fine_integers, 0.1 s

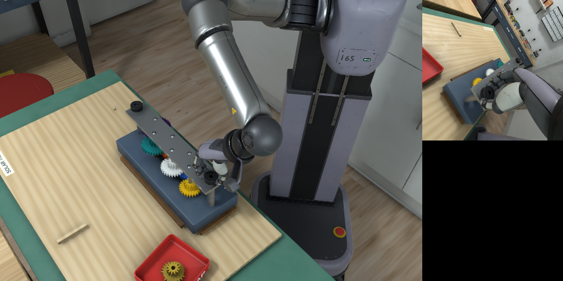R 455 -306 1011, 0 0 -100, -49 -87 0, 23, tips 12 21 104, 19 56 105, 5 56 105, -9 37 47. Base. Camera 1011 -240 1730, -67 -8 -74, -13 99 1
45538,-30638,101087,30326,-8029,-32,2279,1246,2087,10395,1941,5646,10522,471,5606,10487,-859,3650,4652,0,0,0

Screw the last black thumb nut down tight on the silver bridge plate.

45582,-30542,101098,30469,-7501,-45,786,1346,2587,10295,1941,5346,10423,471,5406,10387,-857,3610,4651,7,1,-2
